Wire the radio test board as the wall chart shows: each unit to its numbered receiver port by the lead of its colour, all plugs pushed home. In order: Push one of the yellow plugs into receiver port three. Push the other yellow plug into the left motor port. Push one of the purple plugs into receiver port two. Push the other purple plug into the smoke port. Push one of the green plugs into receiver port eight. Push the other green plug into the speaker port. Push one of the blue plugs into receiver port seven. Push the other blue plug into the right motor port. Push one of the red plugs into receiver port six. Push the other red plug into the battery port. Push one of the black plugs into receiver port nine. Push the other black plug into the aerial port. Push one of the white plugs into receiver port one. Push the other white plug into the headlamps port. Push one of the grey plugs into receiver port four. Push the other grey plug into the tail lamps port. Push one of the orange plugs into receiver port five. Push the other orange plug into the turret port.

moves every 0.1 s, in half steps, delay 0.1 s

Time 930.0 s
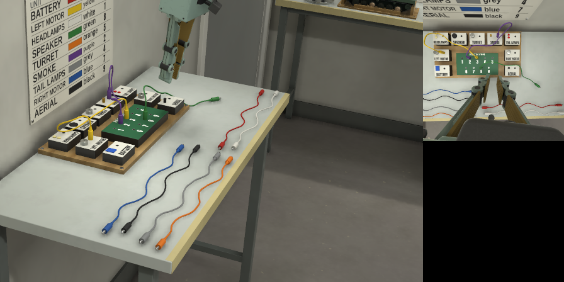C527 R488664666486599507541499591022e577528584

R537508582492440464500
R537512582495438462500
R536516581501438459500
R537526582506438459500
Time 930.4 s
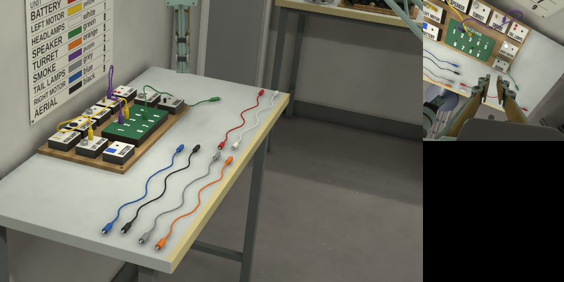C527 R496665685514599500492501600022e566558603

R539534578512438460500
R540542577516440461500
R535556568517450468500
R530562557515464478500
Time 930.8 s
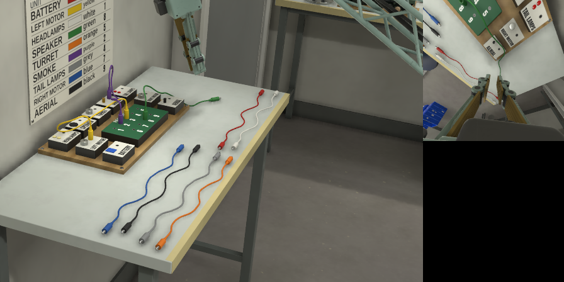C527 R504673701534593516452502588022e559573606

R521560538511480488500
R510552517
R503536506
R499520501
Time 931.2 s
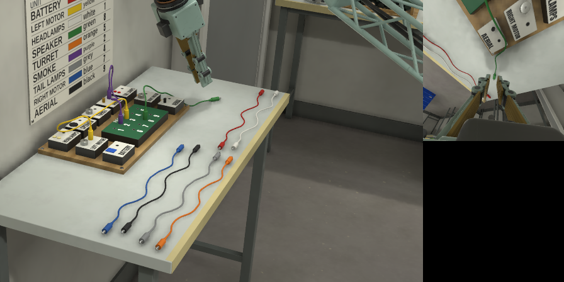C527 R507684706537590523445502584022e558577607

R499506501503498500500
hold
hold
hold
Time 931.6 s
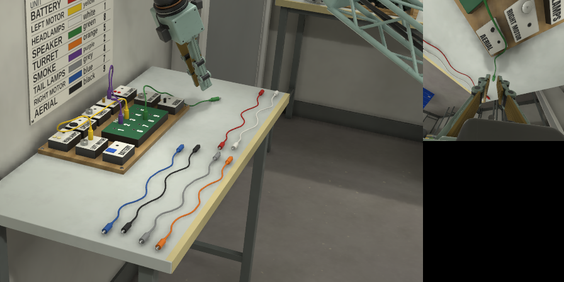C527 R507685706537590524444501583022e557577607

hold
R507502505507500493500
R514506509513500485500
R518516514518500475500
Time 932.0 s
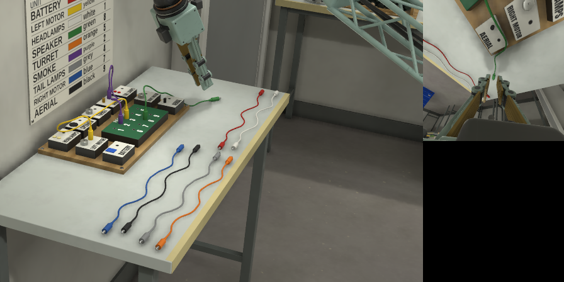C527 R508685707541587528444499583022e556578606

R522524518523500466500
R522534518525500462500
R522536515525500462500
R516538512523500466500
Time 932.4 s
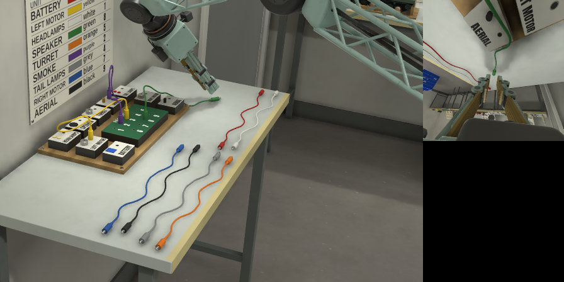C527 R513690711557573538444500583022e550589605

R508540506520498474500
R503534503512498484500
R503524500506500492477
hold
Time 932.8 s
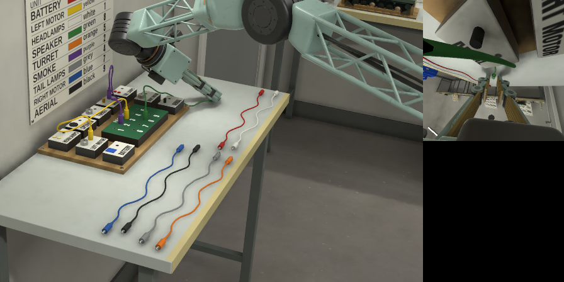C527 R514697712567559545444500583022e543606603

R499504499
hold
hold
hold
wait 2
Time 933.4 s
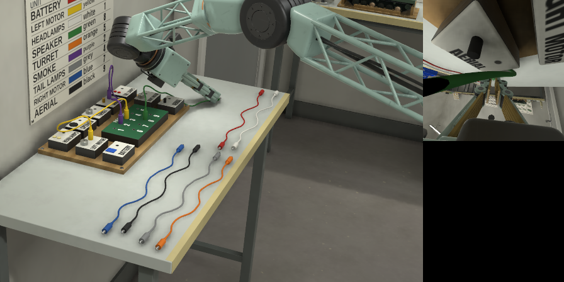C527 R514698712567559545444500583010e543607603

R499482501
R496456498
R488424489498500504500
R474410478495500507500
R452406459488500516500
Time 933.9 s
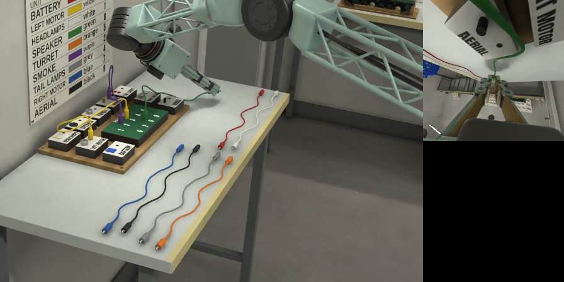C527 R513687711566560546444499583010e544596601

R433412447479502527500
R424424437471502540500
R420440435467502547500
R420456435464500552500
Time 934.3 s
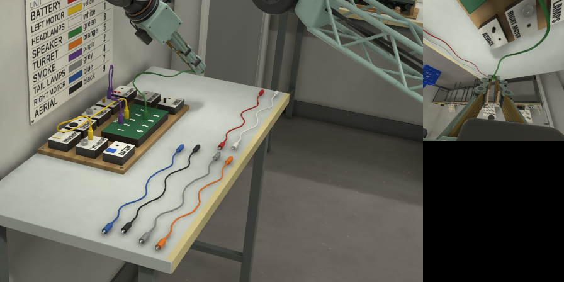C527 R498669699552578536444499583010e547580596

R418468437461500555500
R421478437459498556500
R420488435459494556500
R421494434459490556500
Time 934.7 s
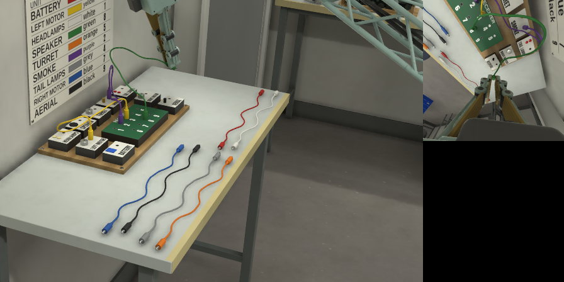C527 R481663685521597515443500582010e555566597

R421494437458488555500
R421498440456486553500
R419502441456484553500
R418510442455482552500
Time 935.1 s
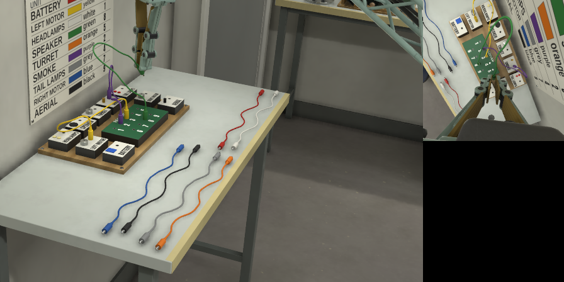C527 R465662671487598488435500576010e561563602

R416514441457482547500
R415524442460482539500
R415528442466482531500
R427538450476482522500
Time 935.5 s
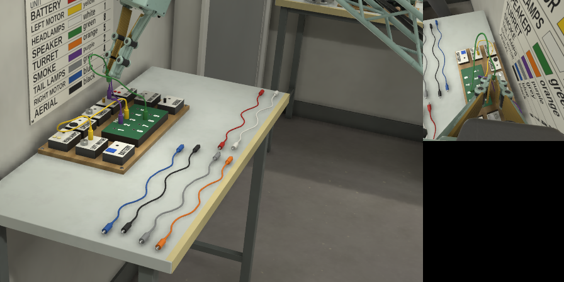C527 R447665659465585461425500566010e558580609

R442544460487484512500
R459548473493486507500
R478552485496490504500
R495552494
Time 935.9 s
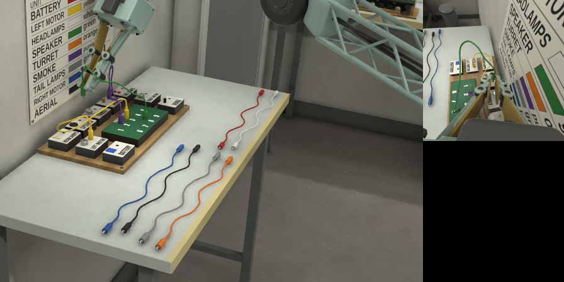C527 R436674651466580451418500557010e551603611

R500536500
R500520503
hold
R500500500
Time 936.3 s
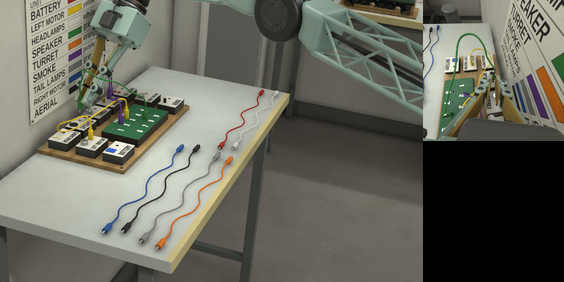C527 R436680651465579449418500557010e551605612

hold
R500502500
hold
hold
hold
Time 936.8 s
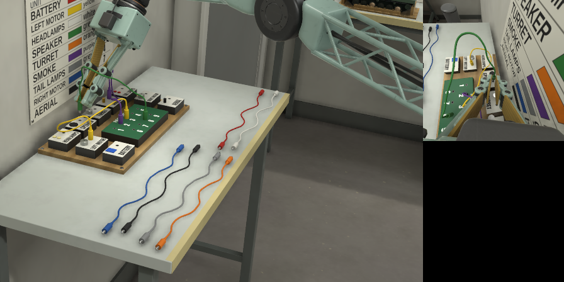C527 R436680651465579450418499557010e551605612

R500508500499500499500
R499516501
R499520501
R500518500
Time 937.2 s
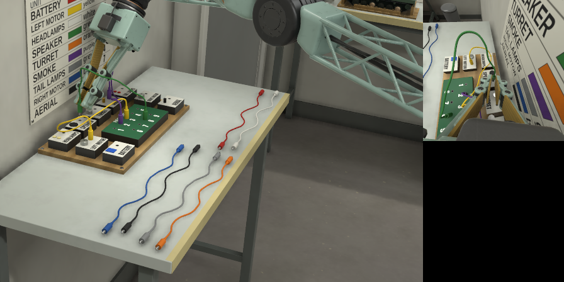C527 R436683651466579449418500557010e550609612

R500518500
R500516500
R500514500
R500514500
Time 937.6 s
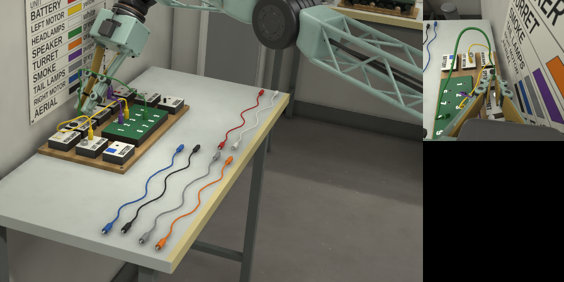C527 R436686651465579449418500557010e550610612

R500516500
R500520500
R500522500
R500522500
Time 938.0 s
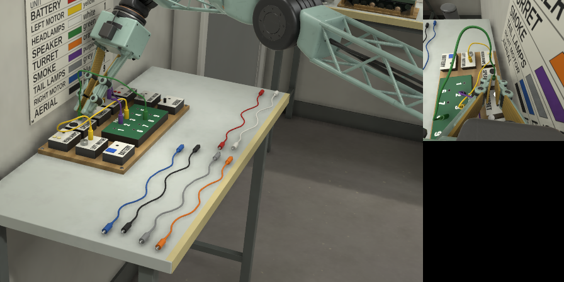C527 R436688651465578449418500557010e551610613

R500518500
R500512500
R500506500
R500498500
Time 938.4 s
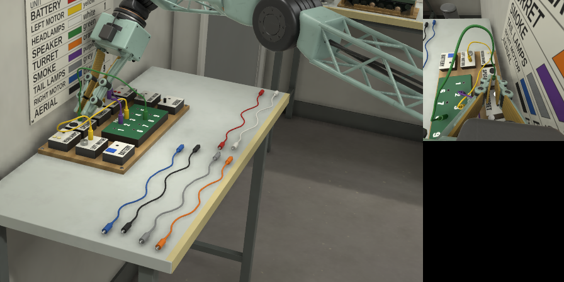C527 R436688651465578449418500557010e550611613

R500496500
hold
hold
R500498500500500500510
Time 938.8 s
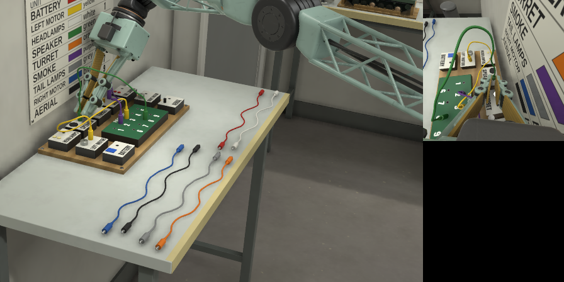C527 R436688651465579449418500557010e550610612

R501496501500500500508
R504476504
R510454508
R520426507503498497500
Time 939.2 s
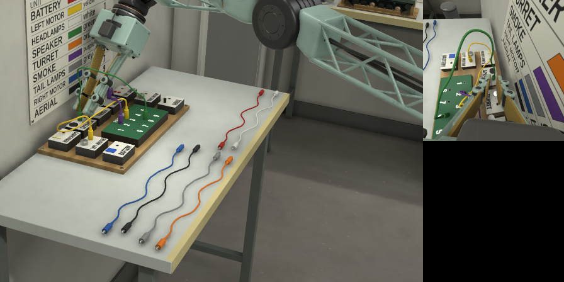C527 R436685651465579450418500557018e550610612

R530416503509498492500
R534430493516496488500
R535456482522496485500
R535476476523494484500
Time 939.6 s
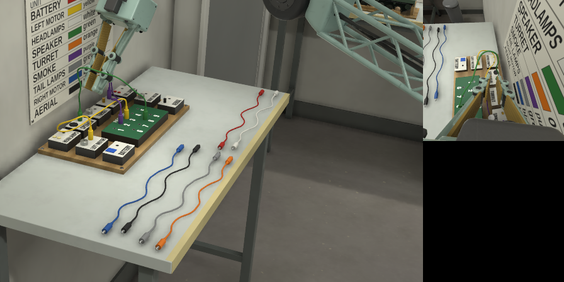C527 R443670651471585456417500556018e553586607

R538474476525494483500
R539478475529494479504
R545484467535494476500
R552490459541492474500
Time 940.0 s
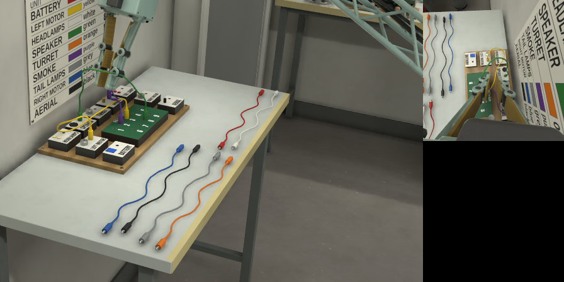C527 R450666646481593469415500553022e555568599

R559492455547490471500
R565496447552490469500
R571498441557490465500
R572506440558490466500
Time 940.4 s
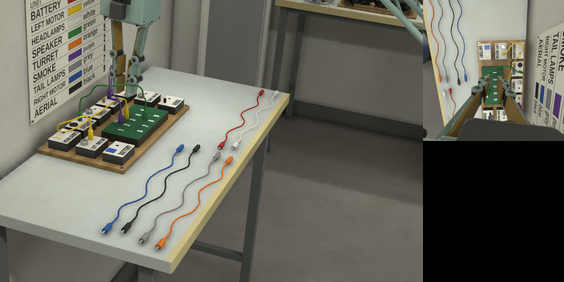C527 R464665636499600500412499548022e557543578

R569514442557490467500
R571524441555490469500
R569532440554490470500
R568544444549492474500
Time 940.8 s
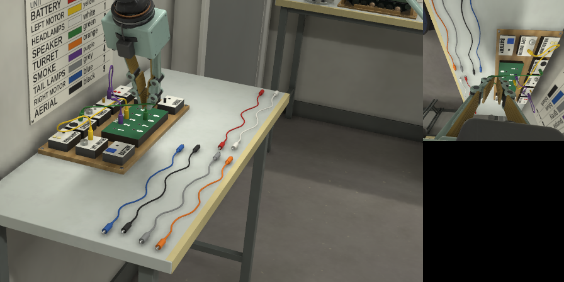C527 R480670623517589543408498540019e555527549

R562554449539494478500
R550558460525496483500
R525556477
R512544492
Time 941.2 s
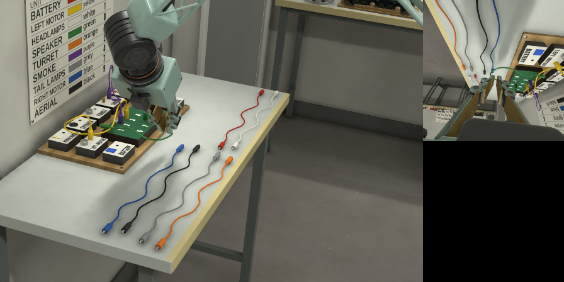C527 R490681616522577560407499536021e548531540

R503528497
R500514500
hold
hold
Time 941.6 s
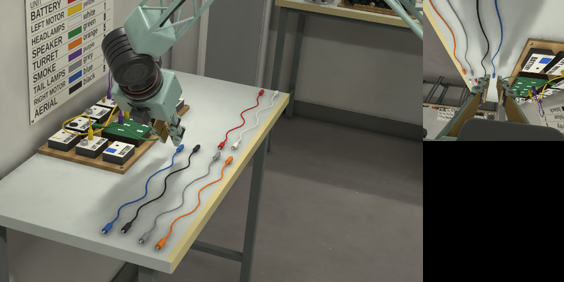C527 R491685616524576560407501537022e546534540

hold
hold
hold
hold
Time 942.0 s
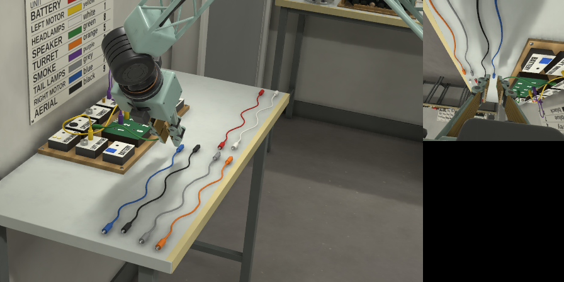C527 R491685616524577559407501537022e546534541

R500480500
R500456500
R497428500499494501500
R491418502494486503500
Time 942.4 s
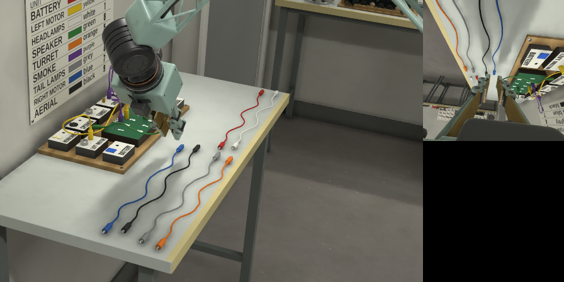C527 R490677616523577560406500535022e550528539

R474426513487468504500
R452448522480452505500
R441474527476446503500
R436488525477448502500
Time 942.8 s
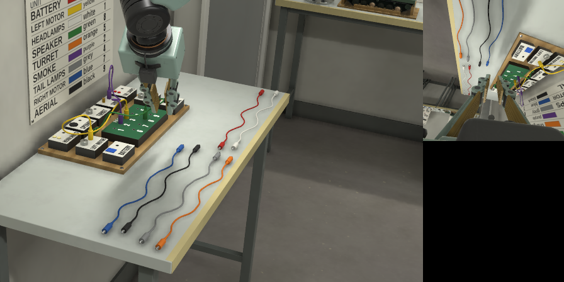C527 R482665619505584554400502506022e562518541

R438498527480452502500
R442500526480456502500
R442500526482458501500
R444502524483458499500
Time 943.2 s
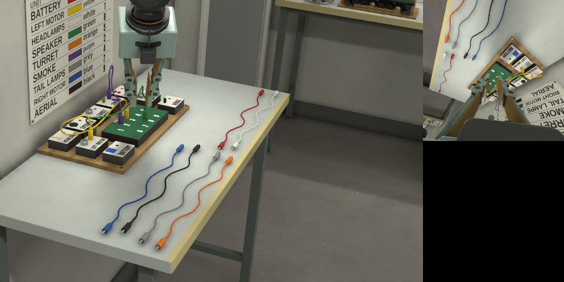C527 R470665624491591541403502474022e564519549

R442508523483458499500
R442514526483460496500
R439520525483462496500
R444526521486466496500
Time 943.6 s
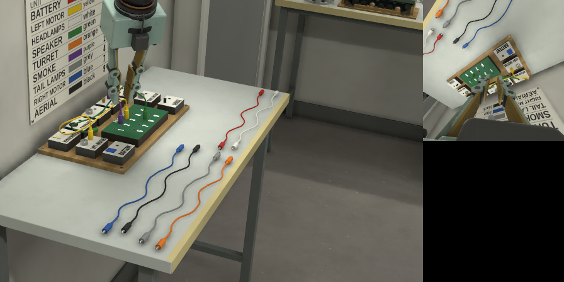C527 R457667629486596526415502448022e560527558

R459534518492476500500
R474540510496486501500
R488530505
R496520501
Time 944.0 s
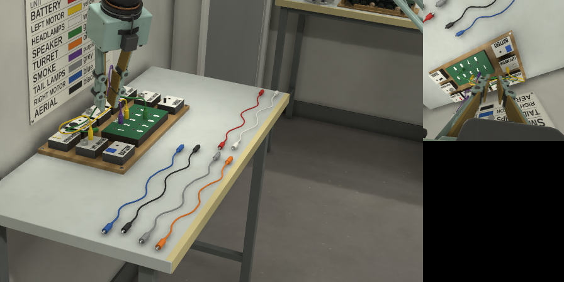C527 R451673631486597520422501438022e555535563

hold
R500504500
hold
hold
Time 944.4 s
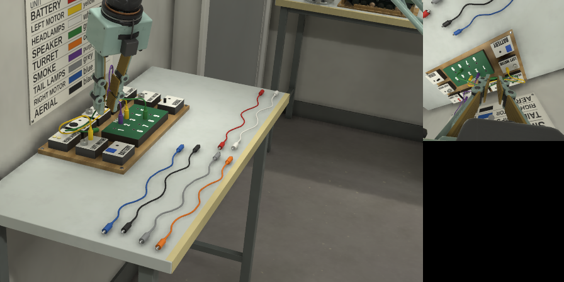C527 R451674631484597520422500438022e555536564

R503478500
R503456494500498500500
R491442476501486501500
R474452456501474501500
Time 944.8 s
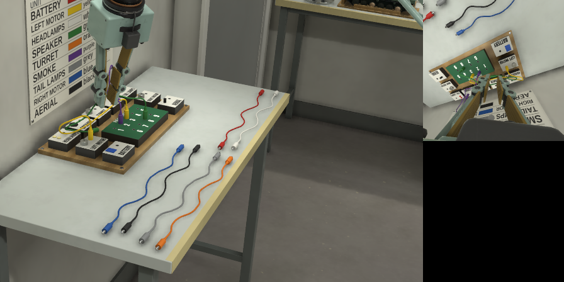C527 R451667629483596520424500435022e557531562

R456474437501470501500
R445502431500470500494
R453524443500478500500
R469530463500488500500
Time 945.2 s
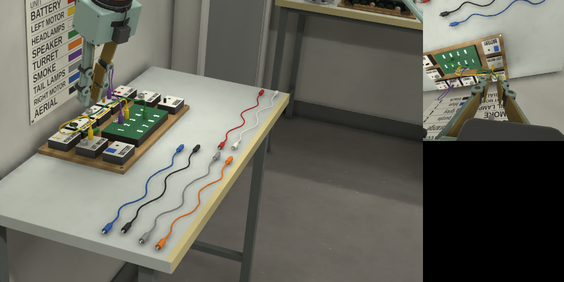C527 R441665616479596517439501421016e554532556

R487524482
R495516494
R501506499
hold
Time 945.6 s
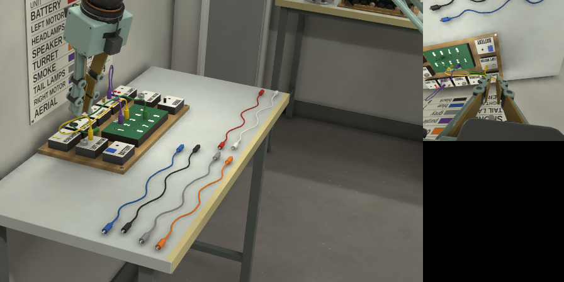C527 R439669614479596517440501420016e552533555

R500500500
hold
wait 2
R495502510
R491506519499498501500
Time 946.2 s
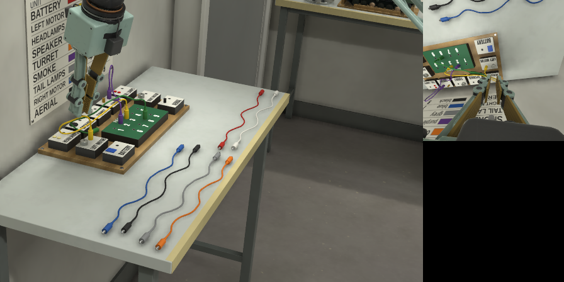C527 R439669614478596517440501420016e552533555

R487512531500498503500
R484516536500498503500
R485526528500498503500
R486534518503498503500
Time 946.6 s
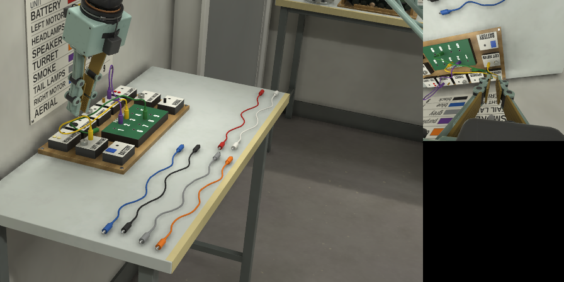C527 R436672621477596516442500419016e550539560

R493534507
R499530501
R500520500
R499512499
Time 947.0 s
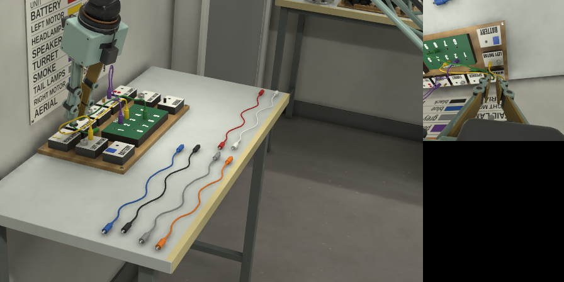C527 R435679622476596517442500418016e548542561

hold
hold
hold
R500500500500500500483
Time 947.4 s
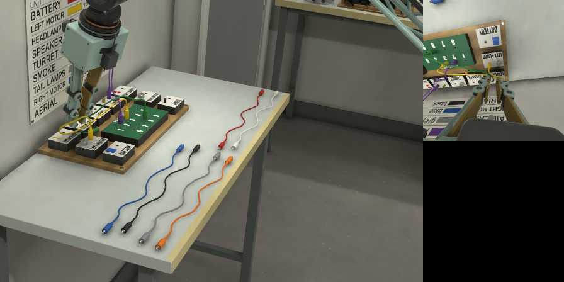C527 R435680622476596517442500418016e548542561

hold
hold
hold
hold
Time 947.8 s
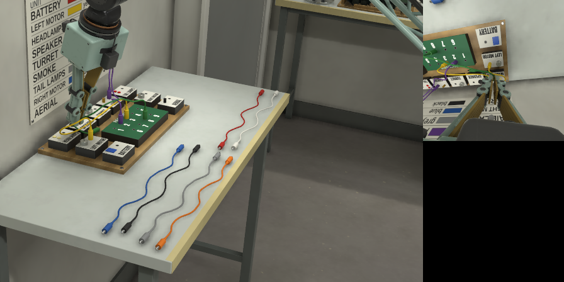C527 R435680622476596517442500418002e548542561

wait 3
R501490501
R500476503
R501460504500502500500
R503452506500504500500
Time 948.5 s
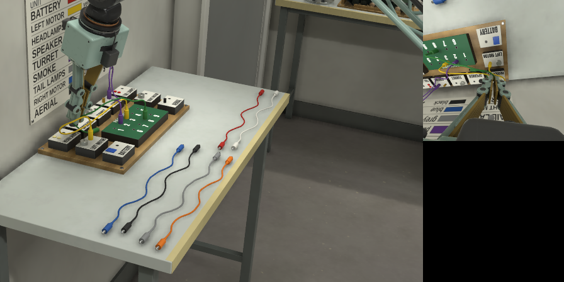C527 R435676622476596517442500418002e549540561

R507444510500508500500
R511440512499512499500
R518440514499518499500
R522440515499522499500
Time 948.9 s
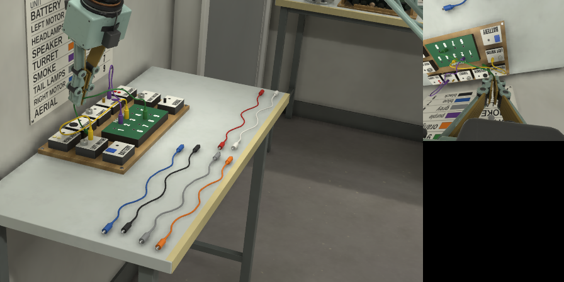C527 R436666624477595518438500422002e552536560

R528442515499526499500
R532446517499528496500
R537452517497528494500
R540464518497528494500
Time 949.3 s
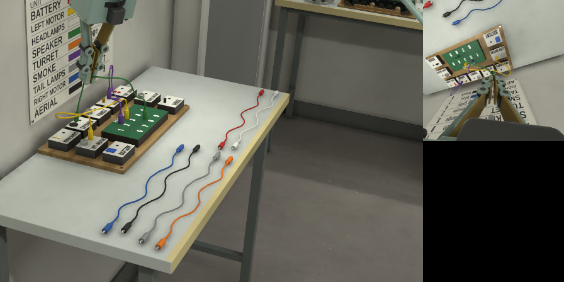C527 R443652628481596521423499436002e557530559

R536476516497526497500
R528482510500520497500
R518492505500512497500
R510498502500508497500
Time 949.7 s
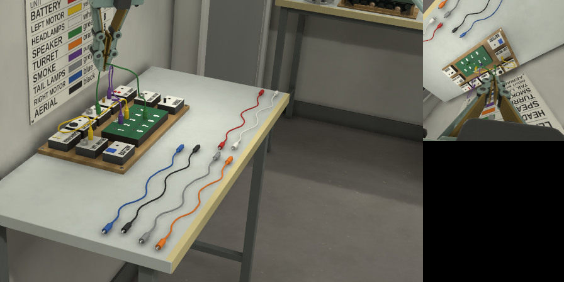C527 R450647631486596522413499450001e560527559

hold
hold
hold
hold
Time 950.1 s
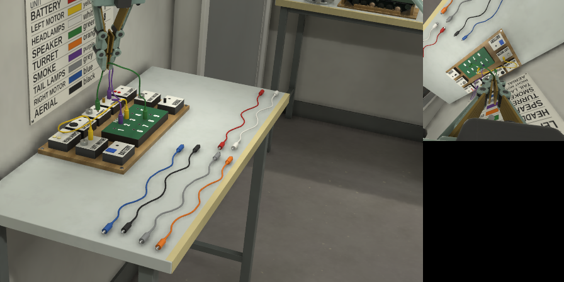C527 R451647631487597523412500452002e560527559

hold
hold
hold
R514498501500506500500
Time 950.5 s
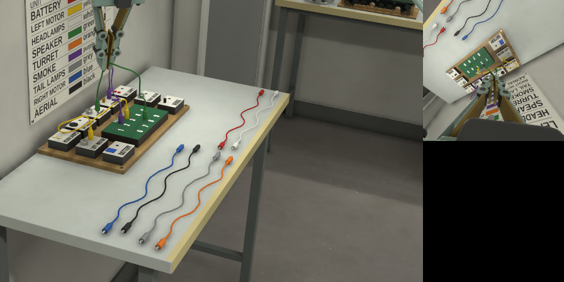C527 R451647631487597523412500452002e560527559

R530496500500512500500
R554492500500522500500
R571492503500530500500
R590496510499534499500
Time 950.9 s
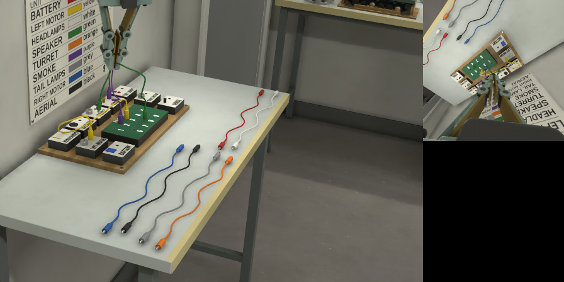C527 R459646631489596524407499463002e566521557

R600502520499536499500
R606508533500538497500
R605512545502538496500
R602518559503538494500
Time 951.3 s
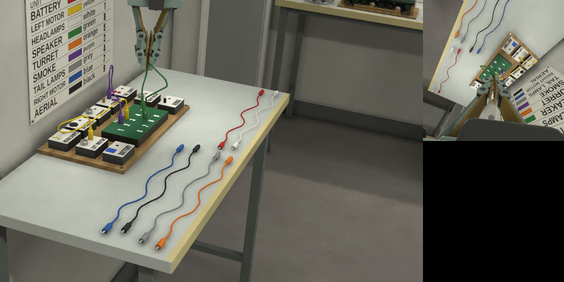C527 R480647636494596527401497488002e576513558

R594522571503536494500
R581526583506532495500
R569528591506530495500
R559530595509526495500
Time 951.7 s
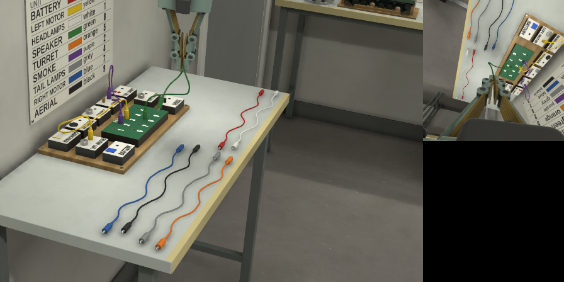C527 R499652651503596529401499513001e580515567

R552532599510520496500
R542534594513516496500
R535532587513514496500
R528532572514512495500
